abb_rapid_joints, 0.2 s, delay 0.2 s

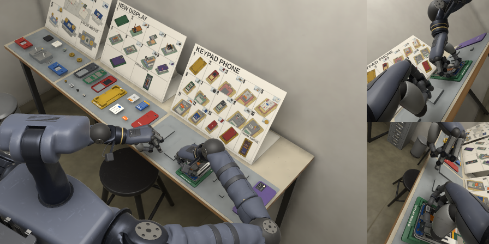R joints 64 45 -72 104 84 -58 -20, 505 -99 16, 0 0 -100, 31 95 0, 10, tips 17 30 106, 18 65 108, 7 45 63, -10 42 56, -22 42 51. L joints 36 42 -52 119 45 -31 11, 505 14 63, 34 -47 -82, -48 66 -58, 0, tips 20 -44 81, 18 -47 124, 7 -44 75, -10 -40 66, -22 -39 60. Torso joints 652. Base. Camera -264 -514 1177, 60 34 -72, 49 -87 0
T_ROB_R: MoveAbsJ [64.0,45.3,-71.8,103.9,84.3,-58.0,-20.1], vmax, fine, tool0;
T_ROB_R: g_MoveTo 9.8;
T_ROB_R: Set_thumb [17.4,29.8,106.3];
T_ROB_R: Set_index [17.7,64.6,107.9];
T_ROB_R: Set_middle [6.5,44.6,62.9];
T_ROB_R: Set_ring [-10.4,42.2,56.1];
T_ROB_R: Set_little [-21.9,41.6,50.9];
T_ROB_L: MoveAbsJ [36.2,42.5,-52.3,119.0,44.8,-31.2,10.7], vmax, fine, tool0;
T_ROB_L: g_MoveTo 0.0;
T_ROB_L: Set_thumb [20.5,-43.9,80.8];
T_ROB_L: Set_index [17.6,-47.5,124.4];
T_ROB_L: Set_middle [6.6,-44.0,74.6];
T_ROB_L: Set_ring [-9.9,-39.9,65.8];
T_ROB_L: Set_little [-22.5,-38.9,59.8];
Set_torso [651.7];
Set_base [0.0,0.0,0.0];

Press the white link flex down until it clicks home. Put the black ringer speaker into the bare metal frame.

T_ROB_R: MoveAbsJ [63.5,45.4,-72.1,104.2,82.8,-57.2,-18.0], vmax, fine, tool0;
T_ROB_R: g_MoveTo 0.0;
T_ROB_R: Set_thumb [17.5,34.9,104.1];
T_ROB_R: Set_index [18.5,60.0,106.6];
T_ROB_R: Set_middle [6.5,44.6,62.8];
T_ROB_R: Set_ring [-10.6,42.4,55.9];
T_ROB_R: Set_little [-21.1,40.8,51.4];
T_ROB_L: Set_thumb [20.4,-44.0,80.9];
T_ROB_L: Set_index [17.5,-46.5,124.4];
T_ROB_L: Set_middle [5.9,-43.5,74.1];
T_ROB_L: Set_ring [-9.9,-40.0,65.8];
